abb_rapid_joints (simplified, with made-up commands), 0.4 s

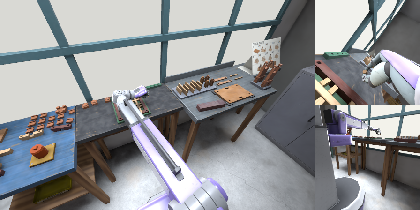R joints -10 90 139 -72 -83 91, 739 -86 901, 20 -54 -82, 20 -79 57, 0, tips 14 36 122, 16 62 122, 7 32 70, -8 29 64, -17 31 56. Torso joints 502. Base. Camera 32 138 1487, 67 -30 -68, -41 -91 0
MoveAbsJ [-9.8,89.9,139.2,-71.9,-82.7,90.8], v10, fine, tool0;
g_MoveTo 0.0;
Set_thumb [14.1,36.3,122.1];
Set_index [15.8,61.5,122.1];
Set_middle [6.8,32.4,70.2];
Set_ring [-7.6,29.1,64.1];
Set_little [-16.7,30.9,56.4];
Set_torso [501.5];
Set_base [0.0,0.0,0.0];

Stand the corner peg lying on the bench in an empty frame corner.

MoveAbsJ [-11.0,89.9,128.1,-70.5,-88.9,109.1], v150, fine, tool0;
Set_thumb [15.9,45.6,118.9];
Set_index [17.0,52.4,119.9];
Set_middle [6.8,31.7,70.6];
Set_ring [-7.9,29.3,62.4];
Set_little [-16.6,31.1,57.6];
